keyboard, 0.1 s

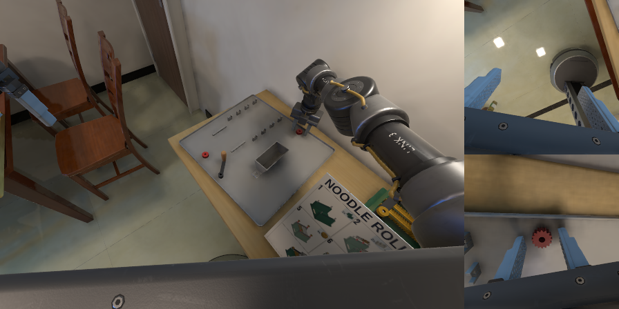R 295 651 567, 0 100 0, 84 0 -54, 46. L -419 278 278, 0 100 0, 99 0 -12, 110. Base. Head -3 56. Camera 673, 0 83 56, 100 0 0

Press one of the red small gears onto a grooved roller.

R> f1
